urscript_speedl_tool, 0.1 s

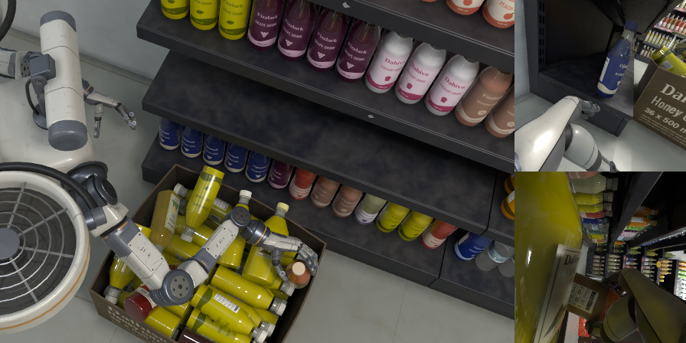R 299 1519 514, 38 53 -76, 92 -21 32, 56, tips 16 17 124, 22 89 125, 5 88 125, -12 86 122, -27 84 110. L -245 1702 1030, 28 58 -76, -95 4 -32, 96, tips 15 12 123, 21 -106 124, 4 -106 125, -13 -107 122, -28 -104 102. Camera 1838, 11 88 47, 99 -13 0

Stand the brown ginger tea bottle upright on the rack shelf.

speedl(in_tool([-0.137, 0.043, -0.082, -0.47, -0.17, -0.52]), a=5) # right
rq_move(144) # right
set_thumb([0.000, 0.000, 0.000]) # right
set_index([0.000, 0.000, 0.000]) # right
set_middle([0.000, 0.000, 0.000]) # right
set_ring([0.000, 0.000, 0.000]) # right
set_little([0.000, 0.000, 0.000]) # right
speedl(in_tool([0.000, 0.000, 0.000, 0.00, 0.00, 0.00]), a=5) # left
rq_move(0) # left
set_thumb([0.000, 0.000, 0.000]) # left
set_index([0.000, 0.000, 0.000]) # left
set_middle([0.000, 0.000, 0.000]) # left
set_ring([0.000, 0.000, 0.000]) # left
set_little([0.000, 0.000, 0.000]) # left
